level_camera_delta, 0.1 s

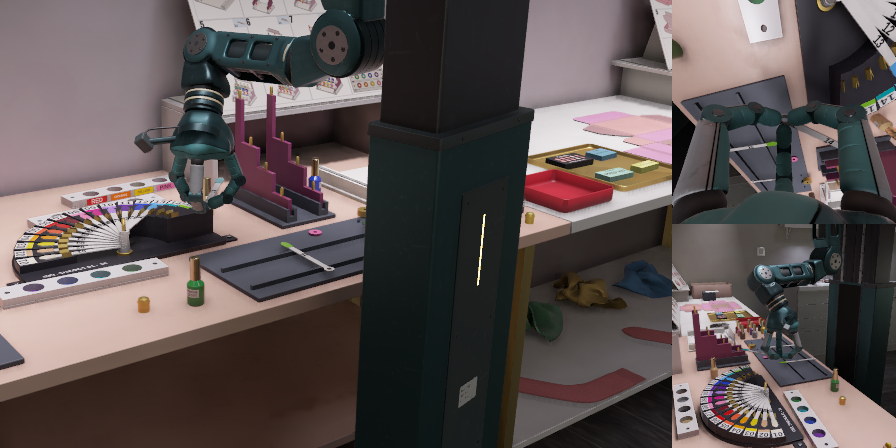R -189 479 1404, 1 100 5, 8 -5 100, 10, tips 0 -13 136, 12 7 136, -12 7 137. Base. Camera 564, 1 33 94, 100 -4 0

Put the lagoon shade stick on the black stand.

R441494499498516502490t500503498i495497497m505497497 B500500500
